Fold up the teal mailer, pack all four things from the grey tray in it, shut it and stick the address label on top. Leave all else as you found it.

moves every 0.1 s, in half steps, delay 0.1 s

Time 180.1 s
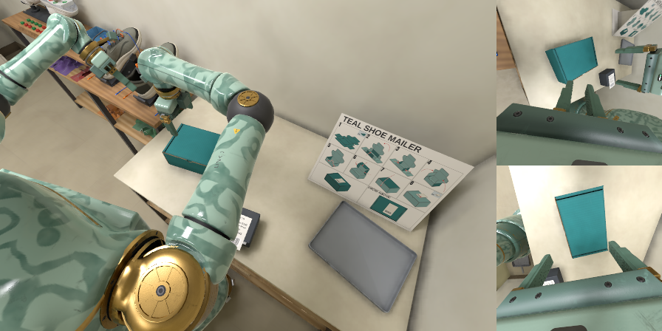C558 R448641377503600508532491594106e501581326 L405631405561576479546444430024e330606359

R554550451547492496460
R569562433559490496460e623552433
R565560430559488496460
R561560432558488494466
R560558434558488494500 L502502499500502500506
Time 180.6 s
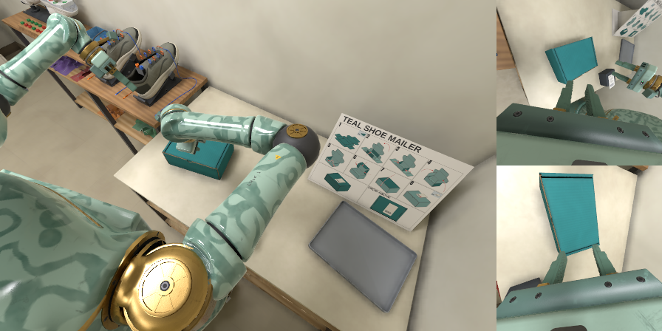C558 R464656361504585553523447582032e528594309 L405631405561576479546444430024e330606359

R560554434557488497500 L520518494508514505500
R559552432557488497500 L538534490515528509500
R559550429558488494500 L550544489522536512500
R554546425557488492500e536552385 L550546489524536511500
R543538411557488492500 L550546489524538511500
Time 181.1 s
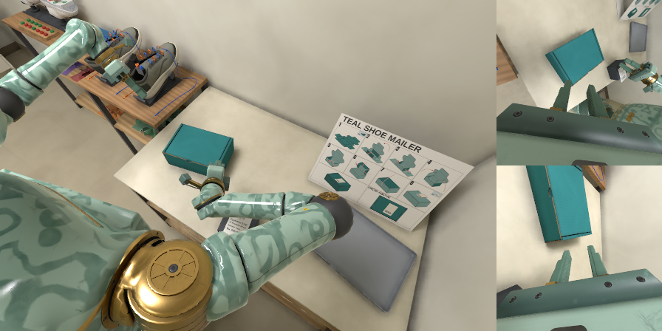C558 R477668345500553585516416552032e541611285 L413638403552582477533456417030e337608361

R530526395553488494500e513544390 L550546489524538511500
R520516383538490497500e509536388 L551548491522538512500
R513512378e508516400 L551548491524538511500
R508510379e504502410 L551546491525538513500
R508508379e501496416 L550546492525538513500
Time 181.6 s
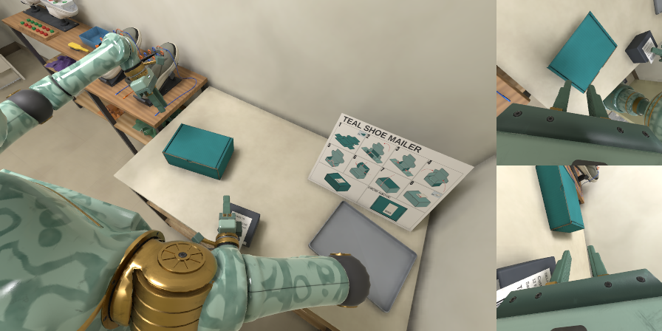C558 R484674317495524597511404525032e545620257 L426651401535591479505476403030e353612363

R508510379e499492420 L551546491524538511500
R509510380e497492436 L552546493524538511500
R509520383e491500449 L551544494524536511500
R507532391e485512455 L548544493522534512500
R503552420 L535530495516524506500
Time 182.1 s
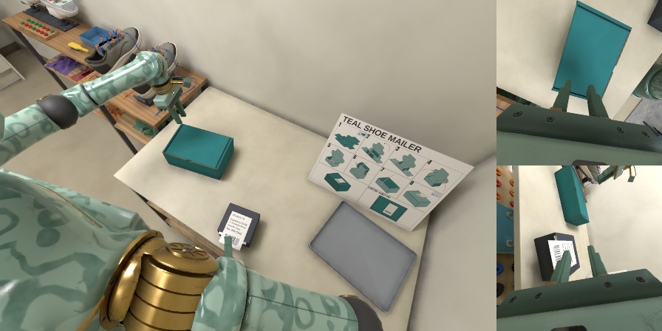C558 R486678283495524597510404524032e544619236 L441664399518598491470497405030e372615361

R502568454 L515512498508512502500
R501554483 L503502501
R500528496
hold
R500502500
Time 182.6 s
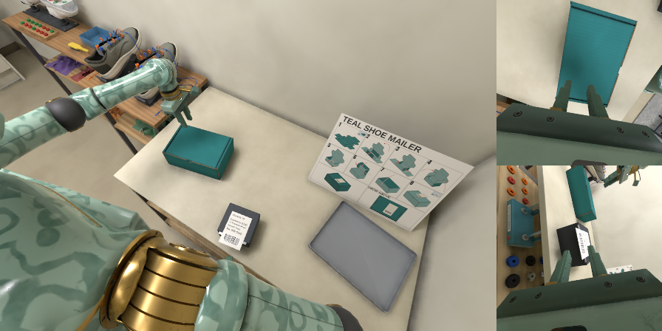C558 R486689277495523597510403524032e539626235 L443666399517598494465500406030e374616361

hold
hold
R501502516
R503504534
R504506543
R501506542
